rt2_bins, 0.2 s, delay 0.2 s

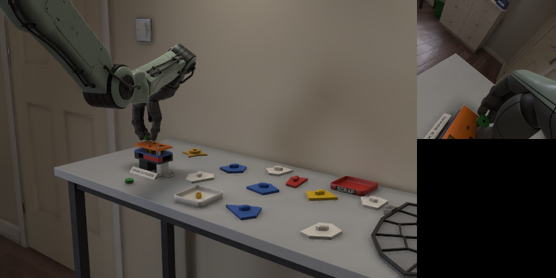R 658 315 106, 0 0 -100, -6 100 0, 16, tips 19 39 148, 31 75 150, 8 73 149, -14 52 68. Camera -401 -961 499, 70 68 -24, 69 -72 -1

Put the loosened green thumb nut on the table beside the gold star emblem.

0 128 128 128 128 128 128 253 128 128 128 128 128 128 128 128 128 128 128 128
